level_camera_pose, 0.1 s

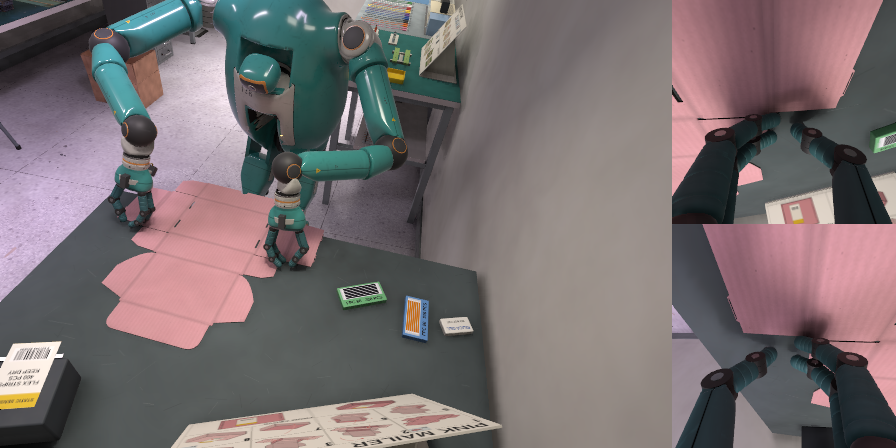R -443 734 732, -20 93 -31, 96 13 -23, 16, tips 0 -16 145, 12 19 148, -12 14 147. L -34 737 636, 5 93 -37, 96 -14 -22, 12, tips 0 16 146, 12 -12 145, -12 -15 147. Base. Camera 1558, 8 68 73, 99 -12 0
R389683433480593469596513477016t500500500i500500500m500500500 L491684409505593463596486478012t500500500i500500500m500500500 B500500500

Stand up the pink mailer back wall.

R388686434479593470596515477013i500494499 L491685409505593463597486478020i500484504
